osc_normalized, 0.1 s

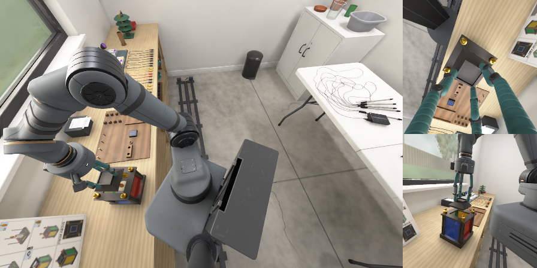R 397 125 247, 0 0 -100, -18 98 0, 66. Base. Camera -31 107 839, 23 -48 -85, -90 -43 0

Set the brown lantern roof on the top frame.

[-0.003, -0.001, -0.044, 0.000, 0.000, 0.000, 0.11, 0.000, 0.000, 0.000]
